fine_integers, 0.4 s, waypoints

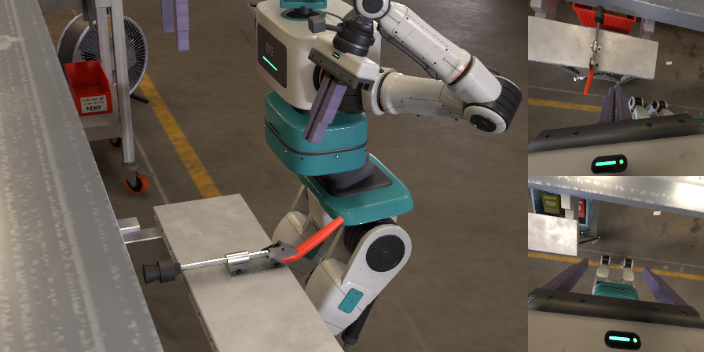R 370 44 1212, 0 0 -100, 0 -100 0, 128. L 211 436 1124, 36 -4 -93, 27 -95 15, 5. Camera 735 1789 1742, -27 -86 -43, -95 31 -1
37004,4379,121193,-31396,-5,24,12800,21075,43553,112353,29572,4545,5477,483

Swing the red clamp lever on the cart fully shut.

36972,4398,121227,-31405,-8,1,12800,16251,49611,109487,27982,6784,8164,0
